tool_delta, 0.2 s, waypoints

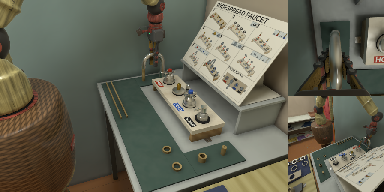R 51 499 1078, 0 100 0, 33 0 -94, 18. Camera 599, 0 55 84, 100 1 0

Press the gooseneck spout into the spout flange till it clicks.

R500500500500500500490
